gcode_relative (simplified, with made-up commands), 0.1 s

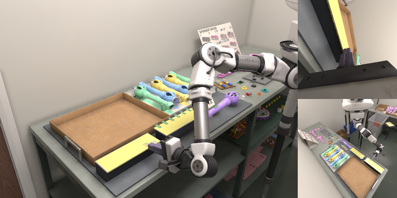R 776 178 82, 69 -69 -20, 14 -15 98, 0. Base. Camera 780 923 663, 1 -89 -46, -100 -1 0

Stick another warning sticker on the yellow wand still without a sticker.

G91 G1 X2.2 Y-2.3 Z12.8 A4.6 B4.8 C0.2 S0.0
